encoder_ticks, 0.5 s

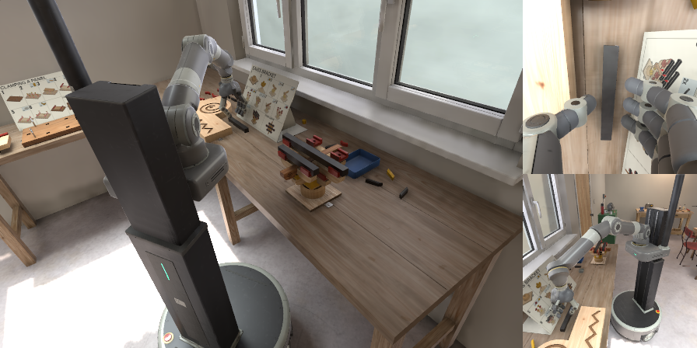R joints -22 67 0 50 -23 73 34, 752 277 76, 3 -2 -100, 86 -51 4, 37, tips 0 -31 176, 30 29 178, 0 29 178, -30 29 178. Torso joints 794. Base. Camera -518 -621 754, 69 43 -58, 45 -89 -11
1793,2809,2049,2618,1792,2879,2434,37,0,-31,176,30,29,178,0,29,178,-30,29,178,794,0,0,2048

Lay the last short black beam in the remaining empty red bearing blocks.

1794,2811,2050,2619,1795,2869,2438,37,0,-32,176,30,29,178,0,29,178,-30,29,178,794,0,0,2048
